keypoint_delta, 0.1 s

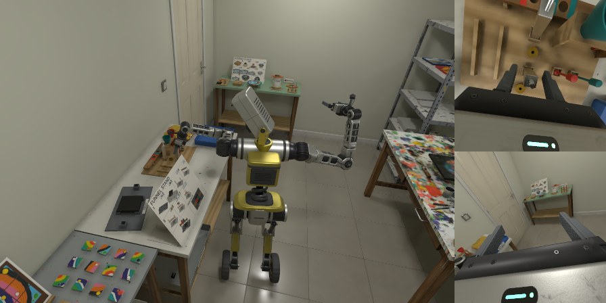R 683 664 1586, -28 9 96, 95 14 27, 110. L -330 1047 1580, -36 93 6, 18 0 98, 50. Base. Camera 1929, 2 55 83, 100 -3 0

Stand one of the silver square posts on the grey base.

R500500500 L499500499493500462507500540 B500500500
